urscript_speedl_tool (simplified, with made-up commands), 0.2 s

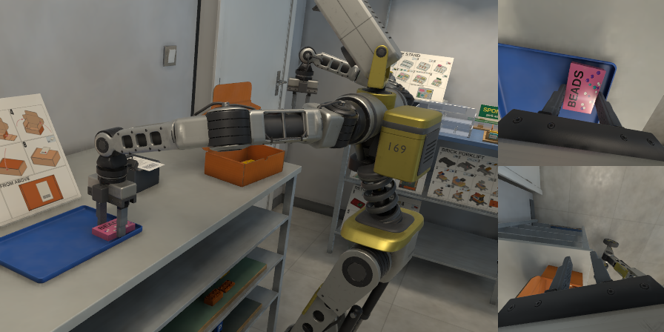R 225 349 1791, 0 100 0, 99 0 -11, 35. L -275 521 1034, 0 100 0, 85 0 -53, 53. Base. Camera 540, 3 31 95, 100 -10 0

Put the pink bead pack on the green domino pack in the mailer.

right: speedl(in_tool([0.000, 0.000, 0.000, 0.00, 0.00, 0.00]), a=5)
right: rq_move(175)
left: speedl(in_tool([0.011, 0.002, -0.125, 0.00, 0.00, 0.00]), a=5)
left: rq_move(155)
set_base([0.000, 0.000, 0.00])
